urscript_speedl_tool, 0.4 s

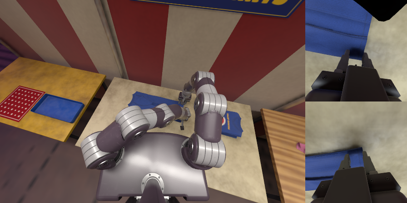R 261 877 490, 0 100 0, 96 1 -27, 38. L 217 878 342, 5 97 23, 97 1 -26, 39. Base. Head 0 60. Camera 914, 0 87 50, 100 0 0

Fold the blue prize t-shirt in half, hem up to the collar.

speedl(in_tool([0.001, 0.000, 0.034, 0.00, 0.00, 0.00]), a=5) # right
rq_move(151) # right
speedl(in_tool([-0.008, 0.000, 0.028, 0.00, 0.00, 0.00]), a=5) # left
rq_move(149) # left
set_base([0.000, 0.000, 0.000])
set_head([0.00, 0.00])
